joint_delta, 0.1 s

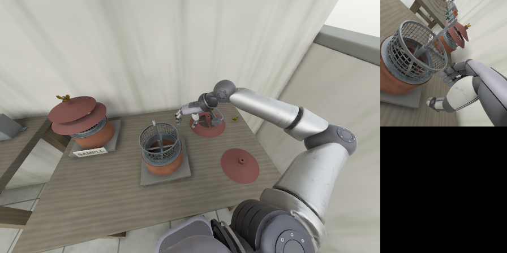R joints 116 78 76 117 -66 -54 -20, 452 -161 202, 8 12 -99, 57 81 15, 46, tips 12 10 104, 17 70 105, 4 68 105, -10 67 103. Torso joints 654. Base. Camera 122 -34 584, 61 -26 -75, -40 -92 0

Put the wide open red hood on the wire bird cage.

R503509474471414513596502t500499500i500500500m500501500r499503499 B500500500
